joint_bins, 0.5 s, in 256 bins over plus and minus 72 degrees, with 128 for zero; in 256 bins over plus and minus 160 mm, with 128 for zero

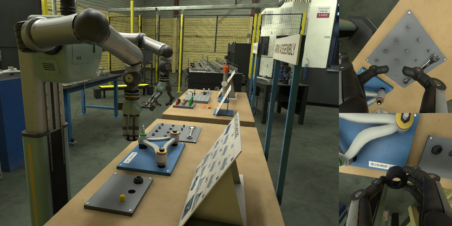R joints 97 25 -111 121 -71 -3 -106, 403 -92 138, -1 -1 -100, 33 -94 0, 44, tips 0 -29 145, 23 24 146, 0 32 147, -23 22 145. L joints 108 81 -121 123 -79 -4 -5, 372 414 148, -1 0 -100, 72 70 -1, 27, tips 0 23 129, 23 -101 131, 0 -21 130, -23 -102 129. Torso joints 855. Base. Camera 857 -1073 499, -28 93 -24, 96 29 3

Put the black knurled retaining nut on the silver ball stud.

139 94 130 115 135 142 97 58 128 128 128 128 128 128 128 128 128 128 128 128 128 128 128 128 128 128 128 54 128 128 128 128 128 128 128 128 128 128 128 128 127 128 128 128
